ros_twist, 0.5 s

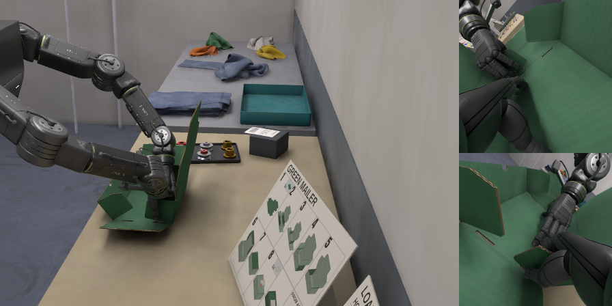R 535 -140 23, 2 0 -100, 14 99 0, 0, tips 14 32 104, 23 41 105, 3 43 104, -10 44 102, -23 43 92. L 533 -8 -3, 1 -2 -100, -4 100 -2, 81, tips 12 31 88, 18 -110 89, 7 -111 90, -10 -111 87, -26 -104 71. Base. Camera 677 -1642 787, 4 93 -36, 100 -3 2

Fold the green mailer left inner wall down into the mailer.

right_twist: {linear: {x: -0.017, y: 0.004, z: -0.001}, angular: {x: 0.01, y: -0.01, z: -0.08}}
right_gripper: {position: 0.000}
right_thumb: {thumb_x: 0.000, thumb_y: 0.000, thumb_z: 0.000}
right_index: {index_x: -0.002, index_y: 0.002, index_z: 0.001}
right_middle: {middle_x: 0.000, middle_y: 0.000, middle_z: 0.000}
right_ring: {ring_x: -0.002, ring_y: 0.000, ring_z: 0.001}
right_little: {little_x: 0.005, little_y: -0.004, little_z: -0.001}
left_twist: {linear: {x: 0.000, y: 0.000, z: 0.000}, angular: {x: 0.00, y: 0.00, z: 0.00}}
left_gripper: {position: 0.081}
left_thumb: {thumb_x: 0.000, thumb_y: 0.000, thumb_z: 0.000}
left_index: {index_x: 0.000, index_y: 0.000, index_z: 0.000}
left_middle: {middle_x: -0.004, middle_y: 0.000, middle_z: 0.000}
left_ring: {ring_x: 0.000, ring_y: 0.000, ring_z: 0.000}
left_little: {little_x: 0.000, little_y: 0.000, little_z: 0.000}
cmd_vel: {linear: {x: 0.000, y: 0.000}, angular: {z: 0.000}}
